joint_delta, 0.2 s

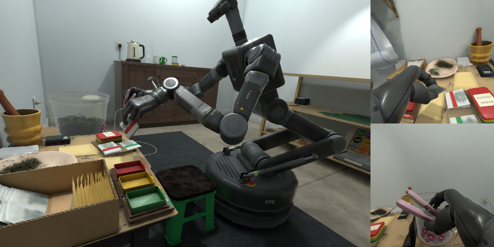R joints 59 37 -36 78 -36 12 121, 751 -178 162, 47 74 -47, 78 -11 61, 36, tips 15 20 124, 24 72 125, 6 70 125, -10 41 61, -22 40 56. L joints 54 29 -31 110 -12 -85 87, 678 257 154, 50 -7 -86, -59 -75 -28, 4, tips 14 -35 126, 24 -53 126, 7 -54 126, -10 -41 59, -22 -41 54. Torso joints 21. Base. Camera 538 1031 379, -11 -95 -28, -99 9 8

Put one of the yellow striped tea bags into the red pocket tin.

R499499501499500501499485t500504500i500499500m500498500r500500500l500500500 L528473501466471410506496t502488497i499505498m499505498r500500500l501500500 B500500500
